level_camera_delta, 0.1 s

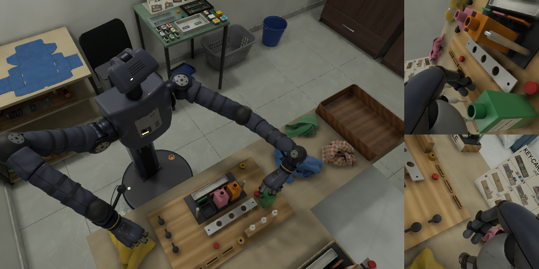R -227 1023 223, 0 100 0, 89 0 -45, 20, tips 14 29 124, 23 65 125, 6 64 125, -10 40 66, -21 39 60. L 326 1112 427, 13 93 -35, 94 0 35, 72, tips 15 -3 125, 24 -90 126, 6 -90 126, -10 -40 66, -21 -39 60. Base. Camera 2056, 1 83 55, 100 -1 0

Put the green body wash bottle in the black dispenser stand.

R500500499500500500500 L500500500500500500499t500500500m500500500r500499499l500500500 B500500500
